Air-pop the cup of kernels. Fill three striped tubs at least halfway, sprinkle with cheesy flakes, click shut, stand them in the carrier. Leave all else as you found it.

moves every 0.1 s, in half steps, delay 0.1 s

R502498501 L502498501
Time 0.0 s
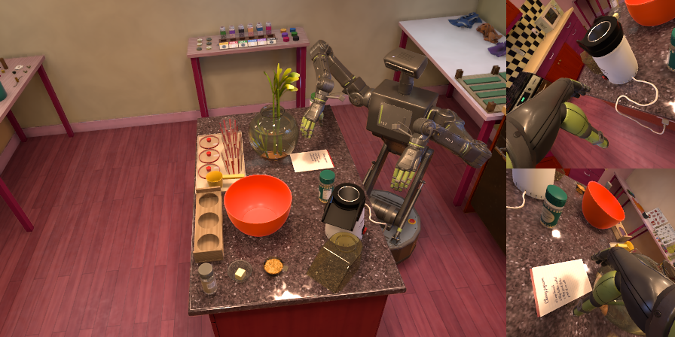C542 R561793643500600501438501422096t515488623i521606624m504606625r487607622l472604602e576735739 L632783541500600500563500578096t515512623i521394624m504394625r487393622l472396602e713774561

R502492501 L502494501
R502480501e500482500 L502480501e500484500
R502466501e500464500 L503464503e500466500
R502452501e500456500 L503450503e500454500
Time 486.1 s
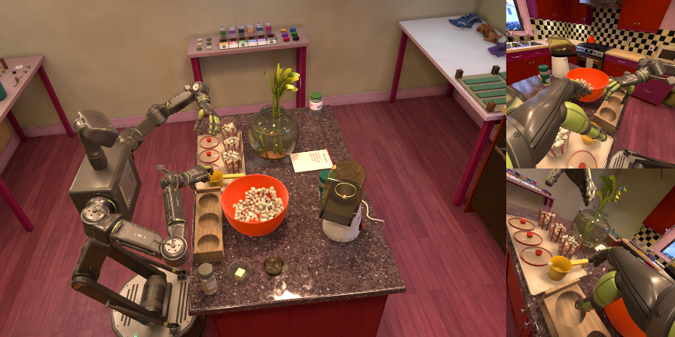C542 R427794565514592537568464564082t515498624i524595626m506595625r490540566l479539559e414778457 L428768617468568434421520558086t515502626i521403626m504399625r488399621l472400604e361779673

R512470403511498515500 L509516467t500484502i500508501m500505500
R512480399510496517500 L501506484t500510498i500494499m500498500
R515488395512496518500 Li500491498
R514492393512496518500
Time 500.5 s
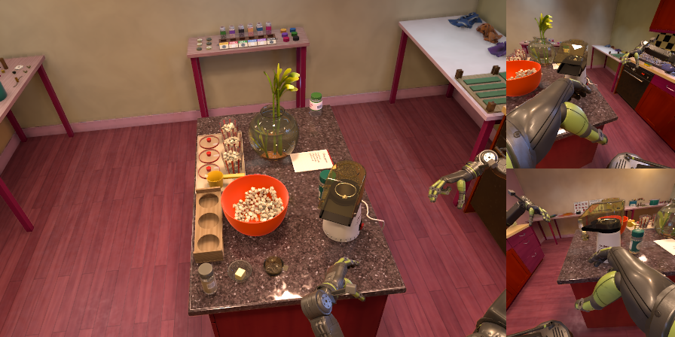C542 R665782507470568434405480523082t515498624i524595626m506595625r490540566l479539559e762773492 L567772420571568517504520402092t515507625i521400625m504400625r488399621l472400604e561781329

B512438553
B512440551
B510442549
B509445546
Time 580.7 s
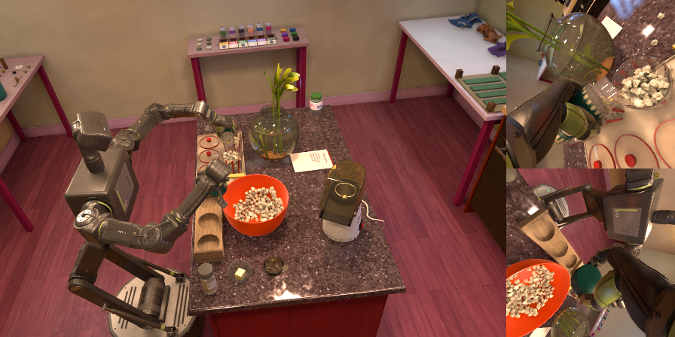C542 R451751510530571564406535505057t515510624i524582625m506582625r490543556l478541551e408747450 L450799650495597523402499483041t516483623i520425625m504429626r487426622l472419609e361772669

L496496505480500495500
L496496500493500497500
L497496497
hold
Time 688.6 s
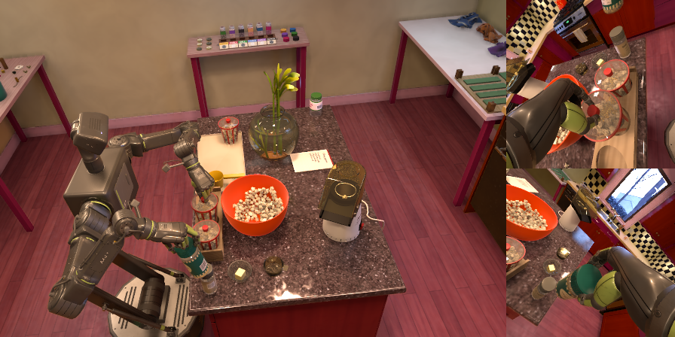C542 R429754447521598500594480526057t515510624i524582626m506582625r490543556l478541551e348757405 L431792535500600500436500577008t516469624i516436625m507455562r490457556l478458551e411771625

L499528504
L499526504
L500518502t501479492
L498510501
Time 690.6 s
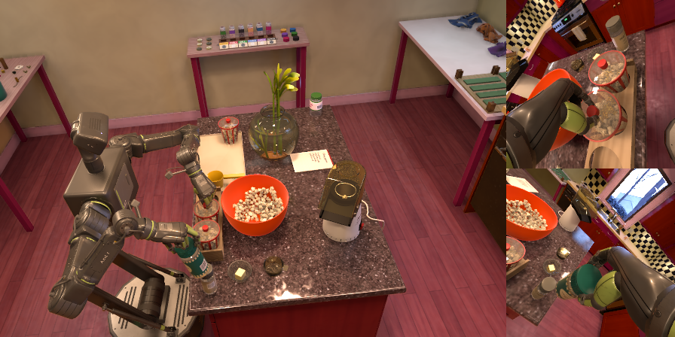C542 R430754447521598500594480526057t514510624i524582626m506582625r490543556l478541551e348757405 L432801535500600500436500577008t515470624i516437624m507455562r490457556l478458551e409777627

L498498501t505468486i505530486
Lt502477491i503522491
Lt500492498i501508498
Rt503533493 Lt499501500i501499500
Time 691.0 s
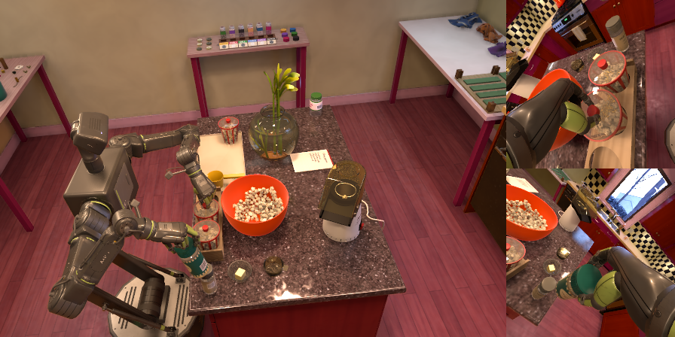C542 R429754447521598500594480526057t514510624i524582626m506582625r490543556l478541551e348757405 L432801535500600500436500577008t518470624i515437625m507455562r490457556l478458551e409777627

Lt499503500i501497500
Lt499505500i500496500
Lt499509500i500492500m500501505r500502504l501502502
Lt498507500m500501506r500501504l500501503
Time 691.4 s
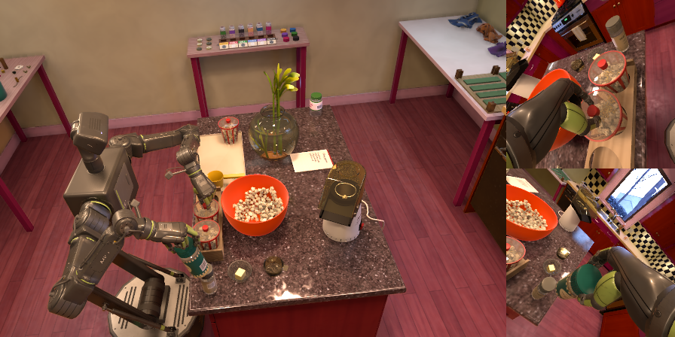C542 R429754447521598500594480526057t515510624i524582626m506582625r490543556l478541551e348757405 L431801535500600500436500577015t517474624i516433625m507455563r490457556l478458551e409777627

Lt499504500i500497500m499499507r500502507l501502506
Li499500500m499500506l500501504
Lm500500505r500500504
Lm500500502r500500502l500500502
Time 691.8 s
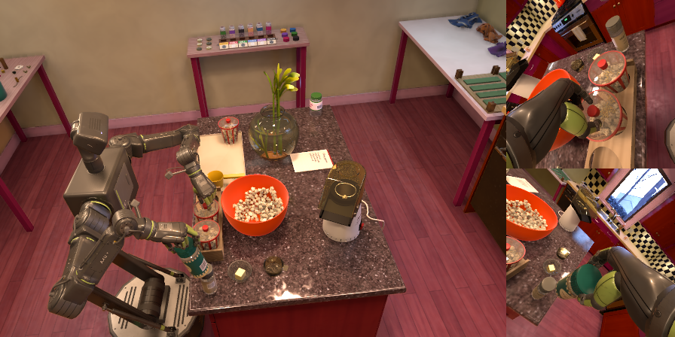C542 R429754447521598500594480526057t515510624i524582626m506582625r490543556l478541551e348757405 L431801535500600500436500577022t516479624i515428625m506456571r490460563l478460557e409777627

Lm500500502r500500502
Lr500500502
L497496503r500500502l500500501
L495484503m500500501
L497468505l501500501
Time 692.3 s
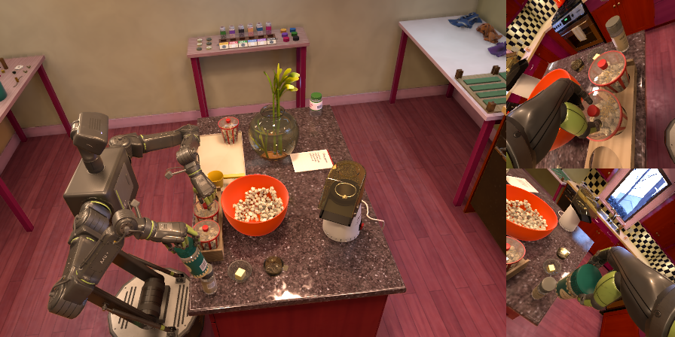C542 R429754447521598500594480526057t515510624i524582626m506582625r490543556l478541551e348757405 L431801535500600500436500577022t516479624i515428625m506456574r490460566l478460559e409777627

L500452518500498500500
L503442538500496500500
L506448565500492500500
L507460588500488500500t499499500
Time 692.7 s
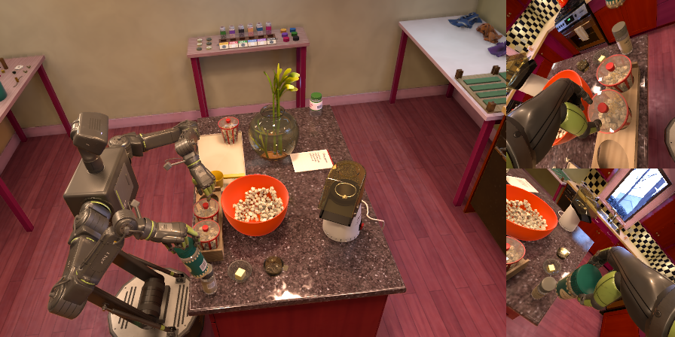C542 R429754447521598500594480526057t515510624i524582626m506582625r490543556l478541551e348757405 L432791541500600500434500575022t516479624i515428625m506456574r490460566l479460559e409772629

L507466603500486500500
L509468605500488500500
L509470603500488500500
L509472603500486500500
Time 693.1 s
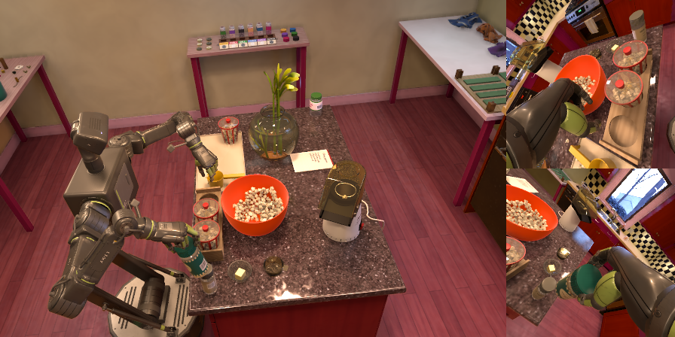C542 R429754448521598500594480526057t515510624i524582626m506582625r490543556l478541551e348757405 L434784562500600500427500568021t515478624i515428625m506456574r490460566l479460559e400770644

L509476603502486500500
L509482605502488500500e437488552
L511492606500488500500
L510500608500486500500
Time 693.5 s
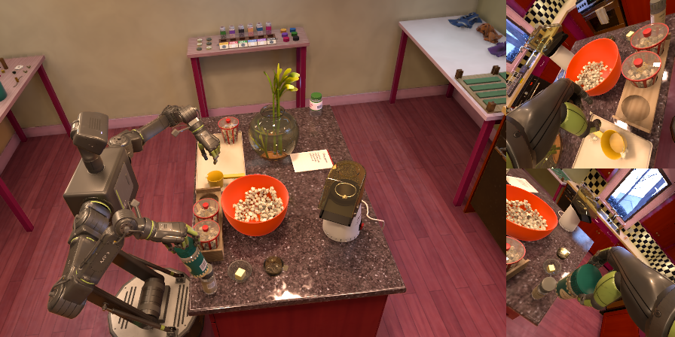C542 R429754447521598500594480526057t515510624i524582626m506582625r490543556l478541551e348757405 L437779585500600500421500561021t515478624i515428625m506456574r490460566l479460559e387768656

L508508607500486500500
L509510605500486500500
L509510605502486500500
L511510606502486499500
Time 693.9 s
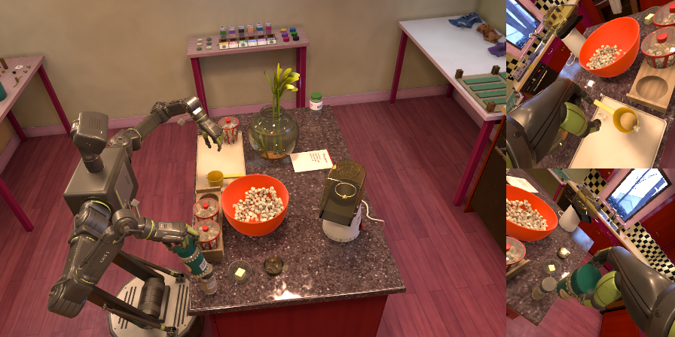C542 R429754448521598500594480526057t515510624i524582626m506582625r490543556l478541551e348757405 L440781608500600500415500552021t515478624i515428625m506456574r490460566l479460559e371768665

L511510606500486498500
L509508605500486500500
L509510605500486500500
L509510603502488500500
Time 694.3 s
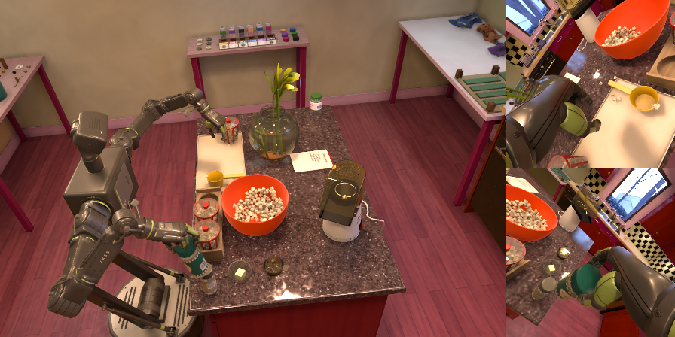C542 R429754448521598500594480526057t515510624i524582626m506582625r490543556l478541551e348756405 L442784631500600500410500543021t515478624i515428625m506456574r490460566l479460559e360767669

L509508605502486500500
L509508603500486500500
L509510603500486498500
L509510603502486499500
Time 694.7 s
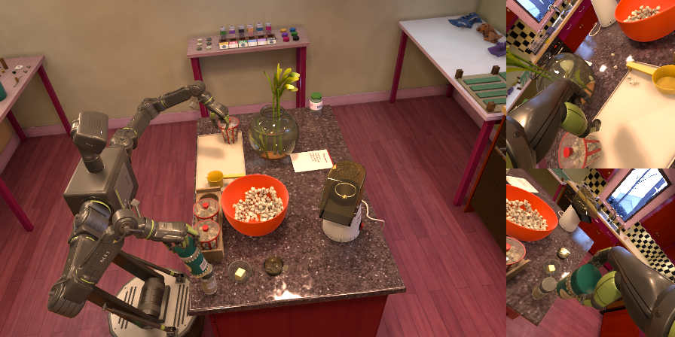C542 R429754448521598500594480526057t515510624i524582626m506582625r490543556l478541551e348756405 L445786653500600499406500533021t515478624i515428625m506456574r490460566l479460559e354766671

L507510605502486500500
L507510603500488500500
L508508599500488500500
L508508591502488500500e528498495
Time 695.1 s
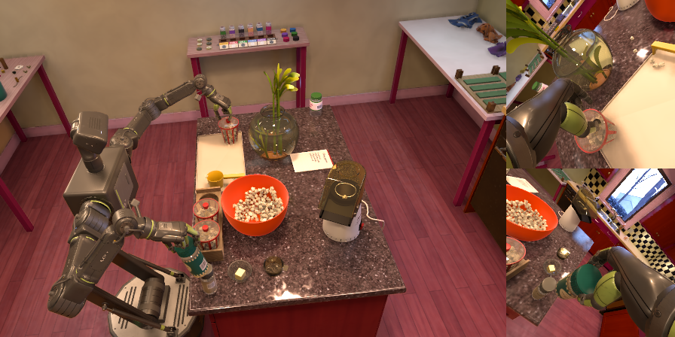C542 R429754448521598500594480526057t515510624i524582626m506582625r490543556l478541551e348756405 L448789676500600499403500524021t515478624i515428625m506456574r490460566l479460559e356767670

L506506567502490499500
L503502544502494499500
L499500520
L499496506500498500500
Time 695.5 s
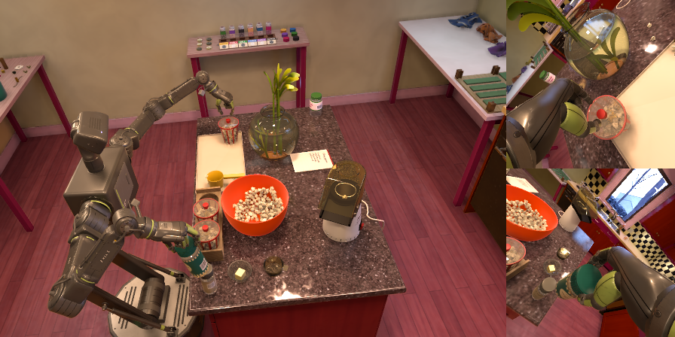C542 R429754448521598500594480526057t515510624i524582626m506582625r490543556l478541551e348757405 L449791690500600500402500518021t515478624i515428625m506456574r490460566l479460559e361767669

hold
hold
hold
hold
L497498495
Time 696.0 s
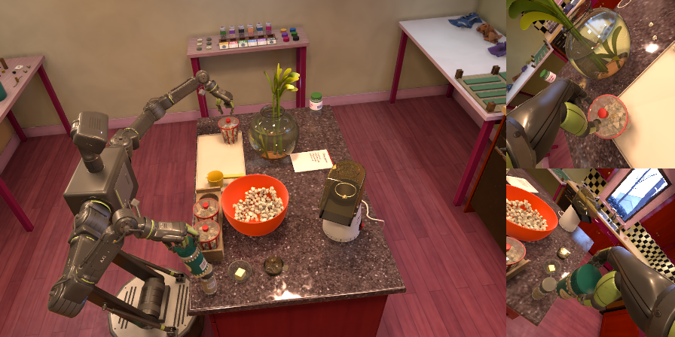C542 R429754448521598500594480526057t515510624i524582626m506582625r490543556l478541551e348757405 L449790690500600500402500517021t515478624i515428625m506456574r490460566l479460559e362767669

hold
L499496498
hold
hold
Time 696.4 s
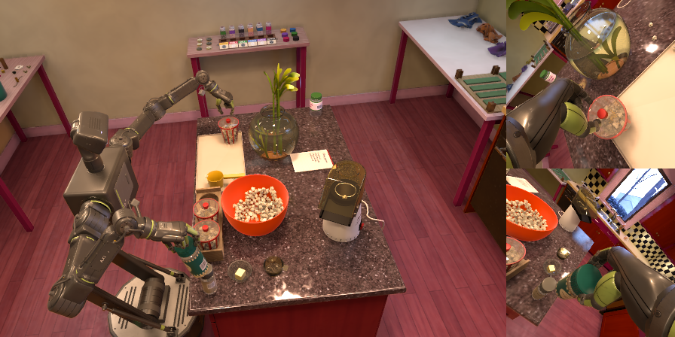C542 R429754448521598500594480526057t515510624i524582626m506582625r490543556l478541551e348757405 L450790690500600500402500517021t515478624i515428625m506456574r490460566l479460559e362767669

hold
L502512500
L505528503502500499500
L503540503
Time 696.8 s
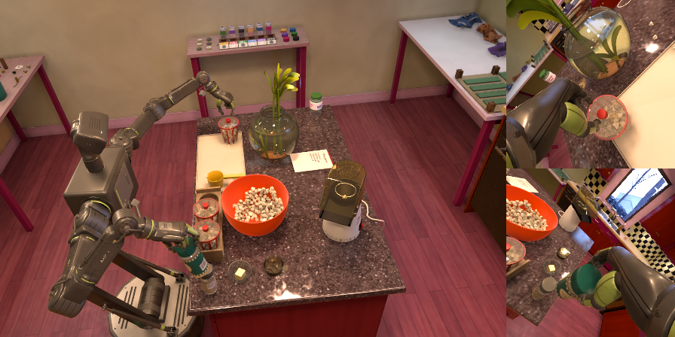C542 R429754448521598500594480526057t515510624i524582626m506581625r490543556l478541551e348756405 L450792690500600500402500517021t515478624i515428625m506456574r490460566l479460559e362767669

L500540502
L498534501
L498526500
L499514498
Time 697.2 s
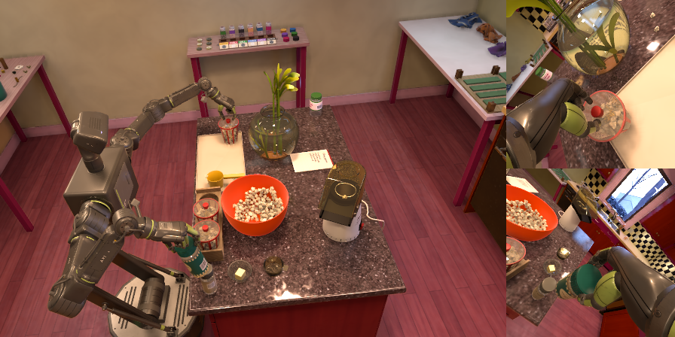C542 R429754448521598500594480526057t515510624i524582626m506582625r490543556l478541551e348757405 L451801691500600501402500517021t515478624i515428625m506456574r490460566l479460559e360769669

hold
L496498499
hold
Lt500495500i500504500
Lt500497500i500502500
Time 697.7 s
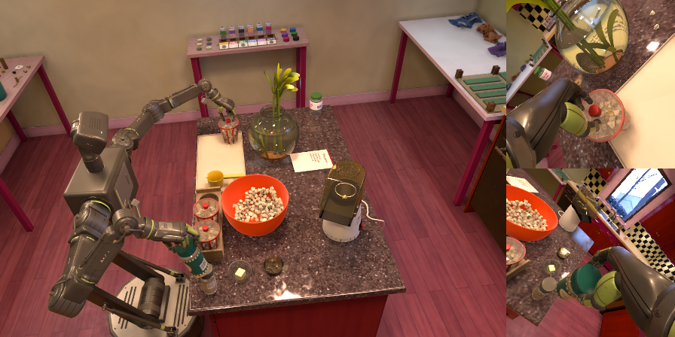C542 R430754448521598500594480526057t515510624i524582626m506582625r490543556l478541551e348757405 L451802691500600501402500517021t515478624i515428625m506456574r490460566l479460559e360769669

Lt502484497i502515497m500500498r500500498l500500499
Lt500497500i500504500m500500501r500501500l500501500
Lt500502501m500500501
Lt500494499i500506499m500500501r500500499
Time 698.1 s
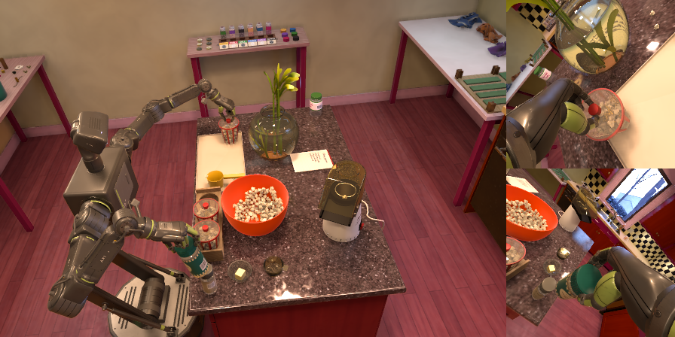C542 R429754448521598500594480526057t515510624i524582626m506582625r490543556l478541551e348757405 L451802691500600501402500517010t515471624i516434625m506457574r490460566l479461559e360769669

Lt502476492i503522492m500500497r500500497l500499498
Lt505461482i507536482l501500497
Lt505462481i507536481m500500497r500500497l501499497
Li507536481m500500497r500500497l501499498
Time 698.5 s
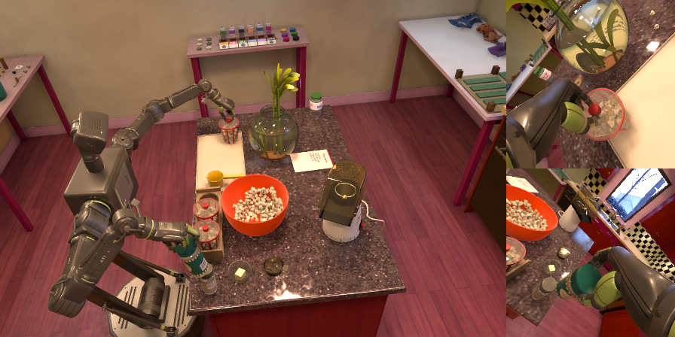C542 R430754448521598500594480526057t515510624i524582626m506582625r490543556l478541551e348757405 L451802691500600501402500517006t515468623i515437624m506457572r490460563l479461557e360769669

Lt504466484i507534483m500500497r500500497l501500498
Lt503473489i505527488m500500497r500500497l500500498
Lt502481493i503519493m500500497r500500497l500500498
Lt501488497i502512497m500500497l500500498
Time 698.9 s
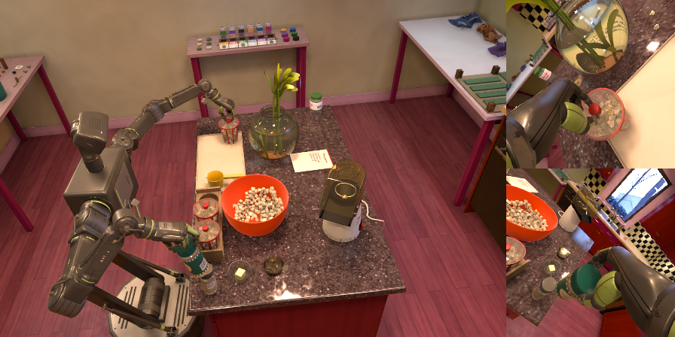C542 R429754448521598500594480526057t515510624i524582626m506582625r490543556l478541551e348757405 L451802691500600501402500517006t515468623i515437624m506456568r490460560l479460554e359769669

L499496498t501490497i502511497m500500497r500499497l500499498
L499492498t501490497i502511497m500500497l500499498
L499488496t501490497i502510497
L497476495t501489497i502511497m500499498r499499499l500499499
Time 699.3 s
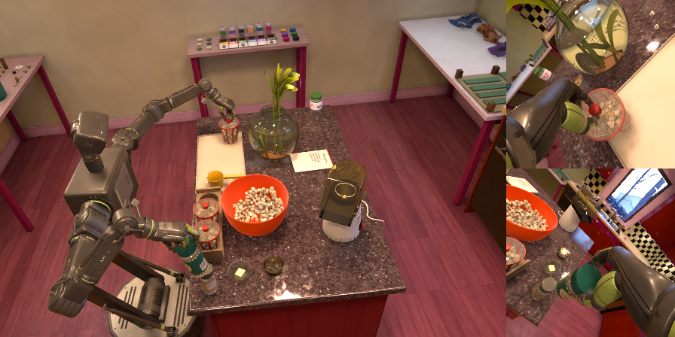C542 R430754448521598500594480526057t515510624i524582626m506582625r490543556l478541551e348757405 L451802691500600501402500517008t515469624i516436625m507456564r490459557l479459552e360769669

L496460491t501487497i502513496r499498499
L496438484t501486496i501515495m500499499
L494426476500502500500t502482494i502518494
L492434457500506500500t502479492i503521492r500499500
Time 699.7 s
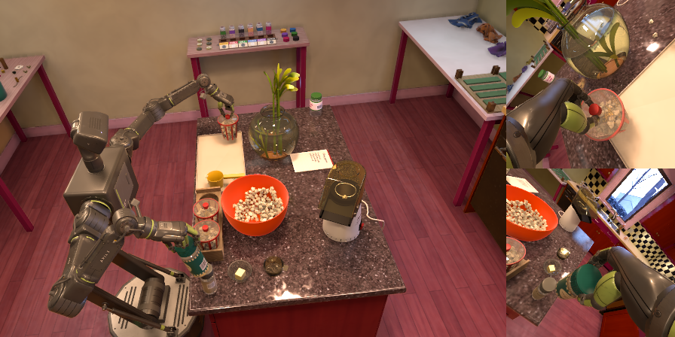C542 R429754448521598500594480526057t515510624i524582626m506582625r490543556l478541551e348757405 L451792688501600501402500518008t515469624i515437625m507455563r490458556l478458551e361768669

L489450437500510500500t503476491i504523491
L483468418500512500500t503474490i505525489
L481480404500516500500t503472489i505528488
L480488398498518501500t504471488i506528487
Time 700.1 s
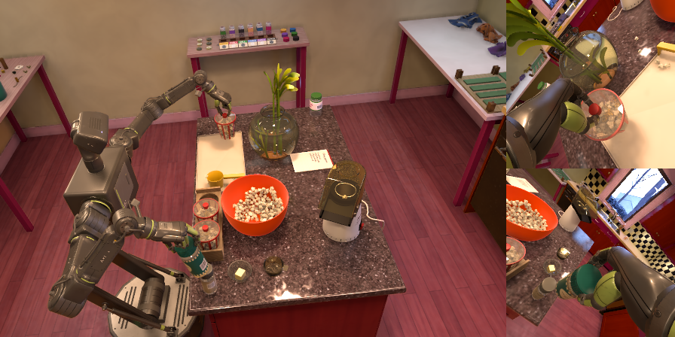C542 R430754448521598500594480526057t515510624i524582626m506582625r490543556l478541551e348757405 L448783674501600501403500525007t515469624i515437624m507455562r490457556l478458551e359766670

L482486397498518501500t503472489i505527488
L482488397500516500500t503474490i504524490
L482488399498516500500t503476491i504523491
L482486399498518500500t503478492i504521492e506496501
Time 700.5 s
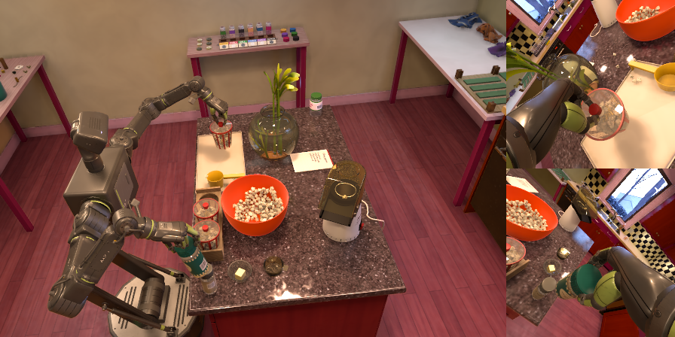C542 R430754448521598500594480526057t515510624i524582626m506582625r490543556l478541551e348756405 L444781651500600501407500537007t515469624i515437624m507455562r490457556l478458551e356766670

Rt503534493i497484498m501483496 L482488399498518500500t502480493i503519493
L482488399498518500500t502481494i503518494
L480492396500518502500t502482494
L481494396500520500500t502483494i503517494
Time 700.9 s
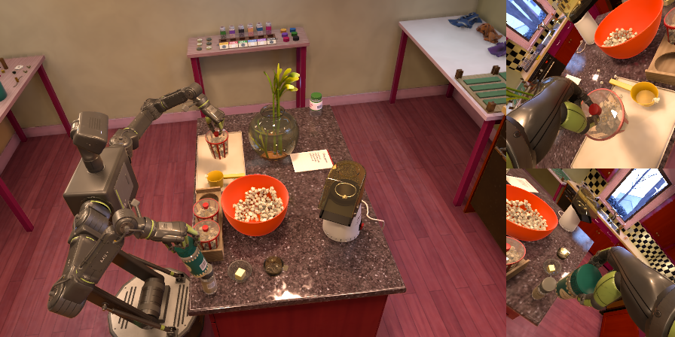C542 R429754448521598500594480526057t515510624i523582626m506582625r490543556l478541551e348756405 L440780629500600500413500550007t515469624i515437625m507455562r490457556l478458551e359766670

Rt503536492i498483497m500482495 L482496397498520500500t502484495i503516495
L482498399498520500500i503517494
L480498398498520501500t502482494i503519493e553502478
L481498396498520501500e556498475
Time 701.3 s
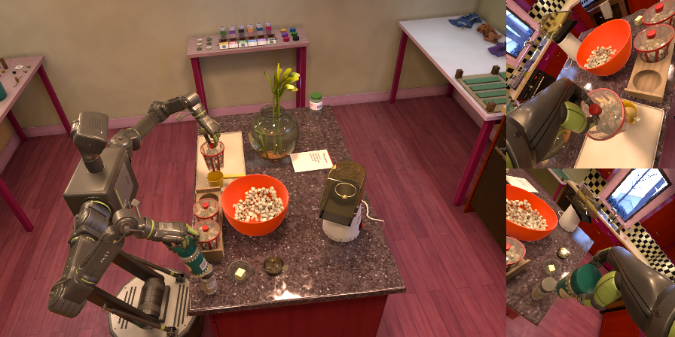C542 R430754448521598500594480526057t516510624i523582625m506581625r490543556l478541551e348756405 L437779607500600500422500562008t515469624i516437625m507455562r490457556l478458551e368768667

L481498396500522500500t502479493i503521492
L482500399500520500500t503479493
Rt502535492i499483498 L482504399498516500500
L481510403498512500500
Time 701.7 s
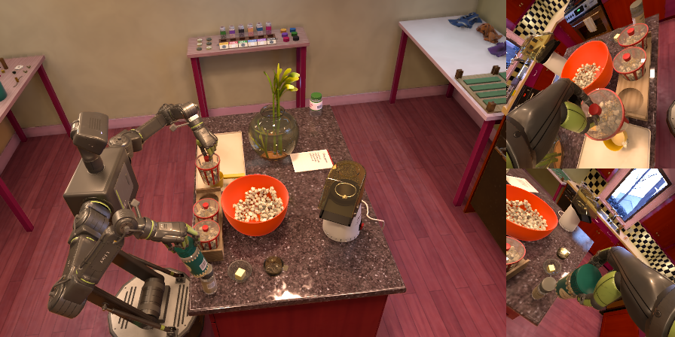C542 R429754448521598500594480526057t516510624i523582625m506581625r490543556l478541551e348757405 L433780584500600501432499573007t515469624i515437625m507455562r490457556l478458551e381768660

L483516411498508500500t502480493
L486524433
Rt501534493m500483496 L490530458i503520493
L494526482500500500500
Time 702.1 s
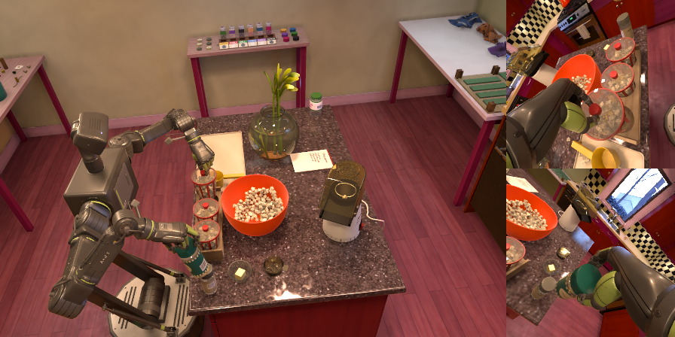C542 R430754447521598500594480526057t516510624i524582625m506581625r490543556l478541551e348757405 L430785567500600500436500577007t515469624i515437625m507455562r490457556l478458551e393770651

L497518497
Lt502481494
Rt501532493i498484498m500484496 L497500503t502482494i503519493
Li503518494
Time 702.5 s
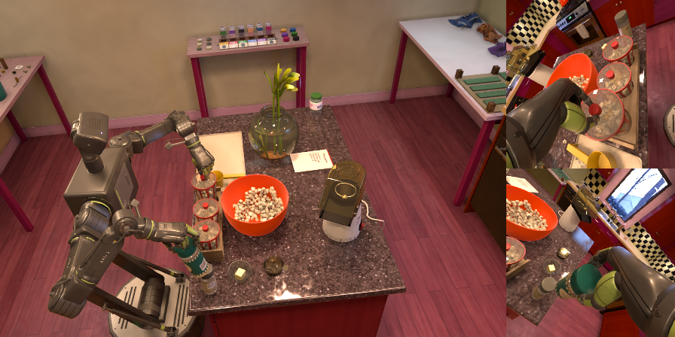C542 R429754448521598500594480526057t515510624i524582625m506582625r490543556l478541551e348757405 L430788565500600500436500577007t515469624i515437625m507455562r490457556l478458551e393772650

Lt502483494i503517494
Lt502483495
hold
L497498503
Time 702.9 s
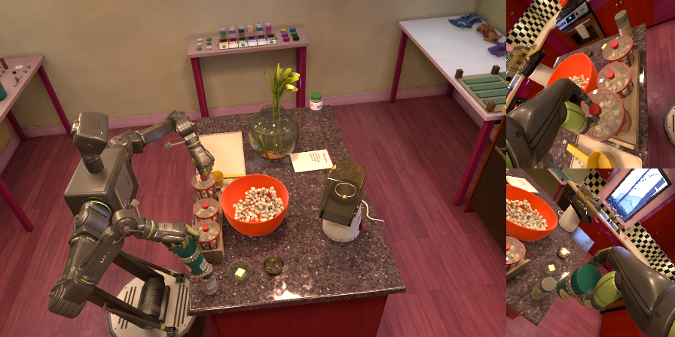C542 R429754447521598500594480526057t515510624i524582625m506582625r490543556l478541551e348757405 L430788565500600500436500577008t515469624i515437625m507455562r490457556l478458551e393772650

L499498506
hold
hold
Lt502484495
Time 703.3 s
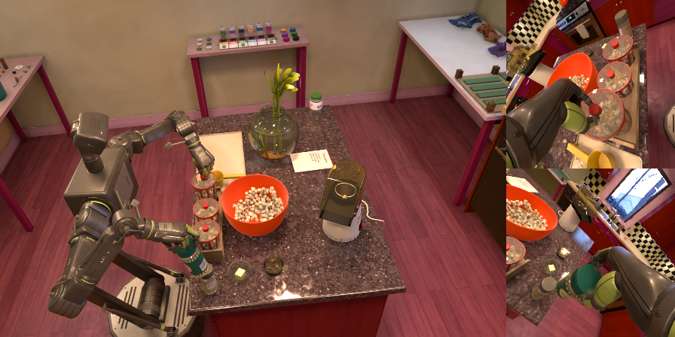C542 R429754448521598500594480526057t515510624i524582625m506582625r490543556l478541551e348757405 L430788566500600500436500577008t515469624i515437625m507455562r490457556l478458551e393772650

Li502516495
hold
hold
hold
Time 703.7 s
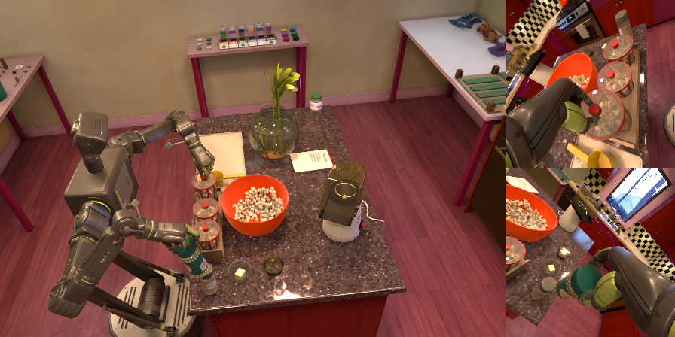C542 R429754448521598500594480526057t515510624i524582625m506582625r490543556l478541551e348757405 L430788566500600500436500577008t515469624i515437625m507455562r490457556l478458551e393772650

Lt502486495i502515495
Lt502486496i502514496
Lt502487496
Lt502485496i503515495
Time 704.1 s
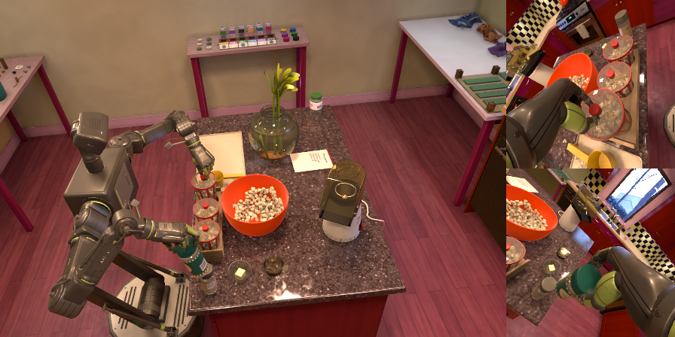C542 R429754448521598500594480526057t515510624i524582625m506582625r490543556l478541551e348757405 L430788566500600500436500577008t515469624i515437625m507455562r490457556l478458551e393772650

Rt503532494i498485498
Lt501487496i502514495
hold
hold
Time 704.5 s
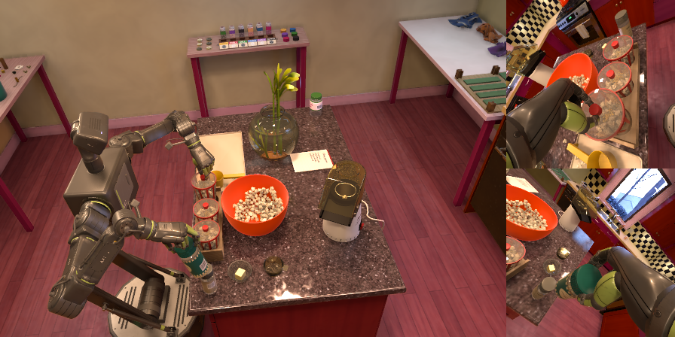C542 R429754448521598500594480526057t515510624i523582625m506582625r490543556l478541551e348757405 L430788566500600500436500577008t515469624i515437625m507455562r490457556l478458551e393772650

Lt502485496
Lt502483495i503516495
Rt502533493i499484498m500483496 Lt502482494i503517494
L498500501
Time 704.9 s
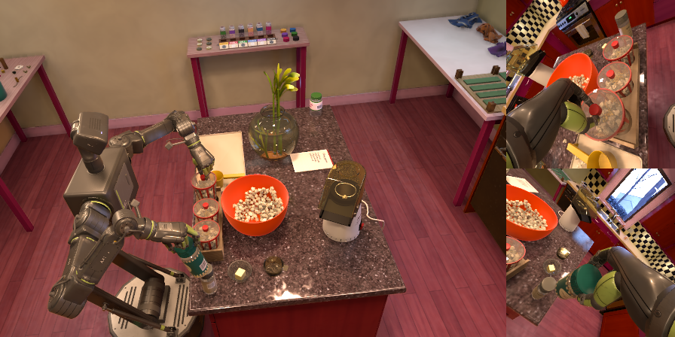C542 R429754448521598500594480526057t516510624i523582625m506582625r490543556l478541551e348757405 L430788566500600500436500577008t515469624i516437625m507455562r490457556l478458551e393772650

L498506501t502483495i502516495
L500512502
L500520502
Rt501532494m500484496 L498526501t502485496i503515495
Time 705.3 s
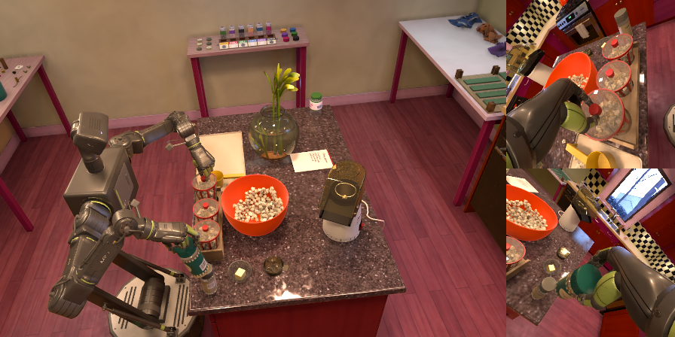C542 R429754448521598500594480526057t515510624i524582625m506582625r490543556l478541551e348757405 L430791565500600500436500577008t515469624i515437625m507455562r490457556l478458551e393773651

L497530503t501487496i502514495
L497530505t502489497i502512496
L495526505t501490497i501511497
L497518505t502489497
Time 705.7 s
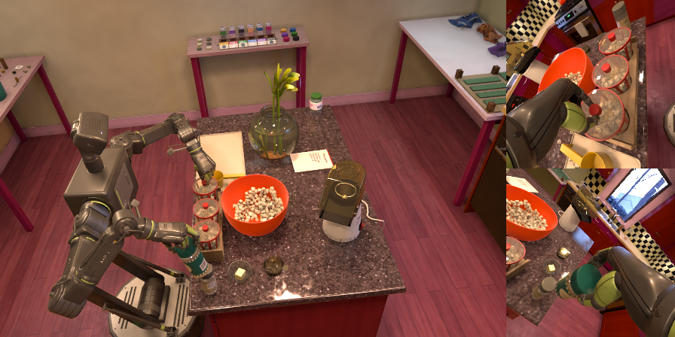C542 R429754448521598500594480526057t515510624i524582625m506582625r490543556l478541551e348757405 L430797566500600500436500577008t515469624i515437625m507455562r490457556l478458551e391776652

L497508503t501488496i502512496
Lt501488497
hold
Lt501486496i502513496
